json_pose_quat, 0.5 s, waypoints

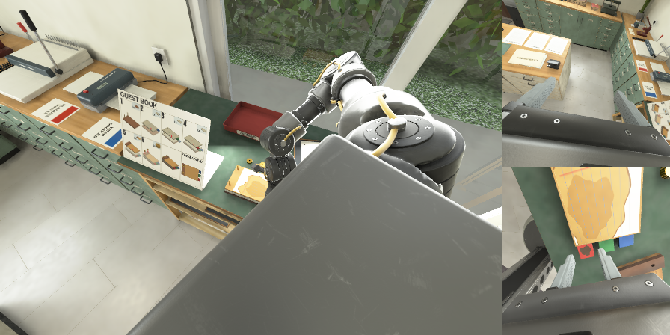R 267 -348 61, 0 0 -100, 37 -93 0, 44. L 398 563 626, 79 26 -56, 31 -95 0, 110. Base. Head -46 56. Camera 99 -51 755, 39 -40 -83, -72 -69 0
{"right": {"position": [0.267, -0.348, 0.061], "rotation": [0.001, -0.982, -0.189, 0.002], "gripper": 0.044}, "left": {"position": [0.398, 0.563, 0.626], "rotation": [0.075, -0.872, -0.137, -0.463], "gripper": 0.110}, "base": [0.000, 0.000, 0.000], "head": [-0.806, 0.977]}

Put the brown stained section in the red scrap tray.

{"right": {"position": [0.266, -0.348, 0.036], "rotation": [0.001, -0.982, -0.190, 0.001]}, "head": [-0.804, 0.976]}
